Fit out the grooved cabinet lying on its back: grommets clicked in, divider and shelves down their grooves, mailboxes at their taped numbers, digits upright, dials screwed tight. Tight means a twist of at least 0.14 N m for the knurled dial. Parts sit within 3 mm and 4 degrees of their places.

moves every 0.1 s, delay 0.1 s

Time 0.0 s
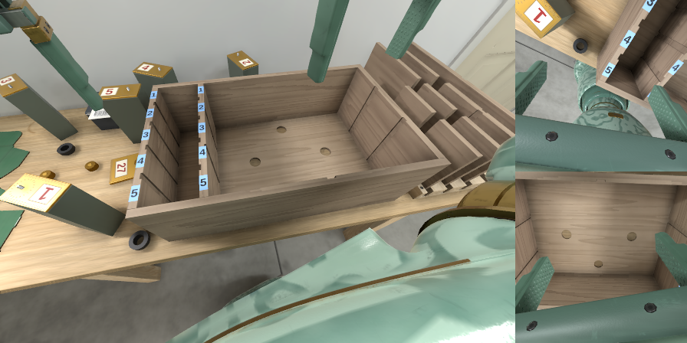C558 R530531307500600501410500456110e594507317 L437538289499600501590500544110e391495236 E474557

hold
E510499
L500500499 E535496
E565492
R500499499 E586490
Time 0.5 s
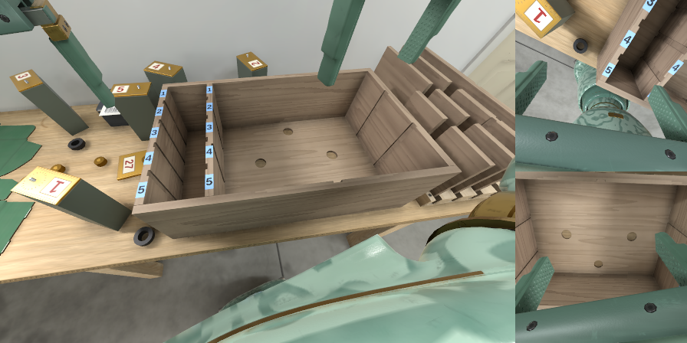C557 R535532304500600501407500463110e600508310 L441538294499600501593500537110e391496244 E479557

E588490
E566493
hold
hold
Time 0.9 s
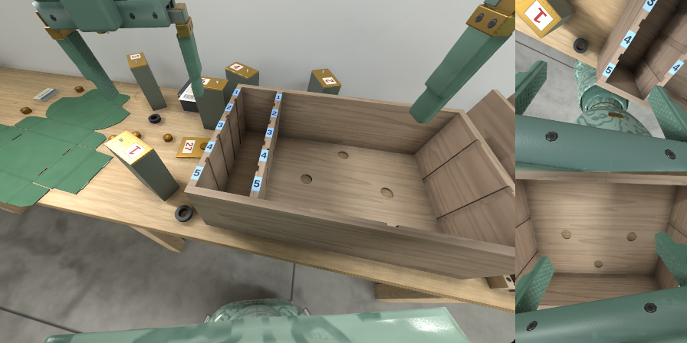C555 R557532288500600500400500496110e620508272 L465539309500600501600500505110e402496279 E498555

hold
hold
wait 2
R502501501500502500500 L499500501500500500460
R510507507500512500500e507503491 L491505506500502500460
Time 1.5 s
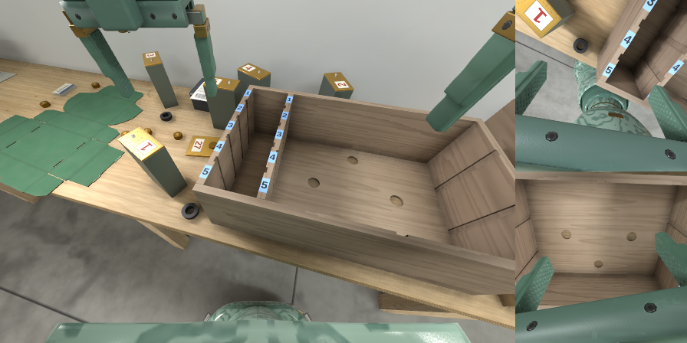C555 R559532286500600500400500499110e622508268 L468539310500600501600500501110e403496282 E500554

R519513514500525500500e512509487 L481512512500503500460
R526518520500534500500e514514486 L472519519500504500500
R530521523500539500500e514518487 L466523523500506500500
R532522524500541500500 L463524525500506500460
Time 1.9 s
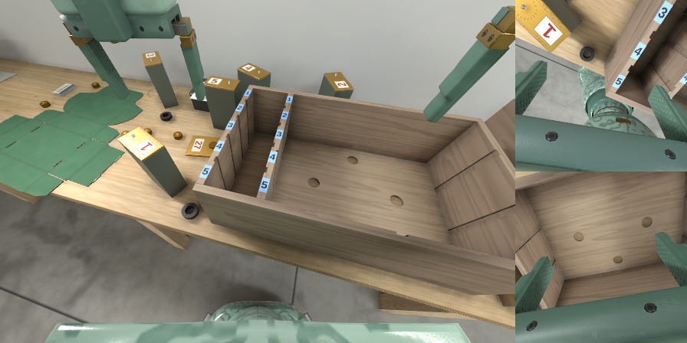C555 R567537292500600500405500531110e626512263 L461544315500600500600500497102e398502283 E500554

R533522525500542500500 L462524525501506500500
R533523525500543500500 L462525526501506501500
R533523525500543500500 L462525526500506501500
R532522524500541499500 L462525525500506500500
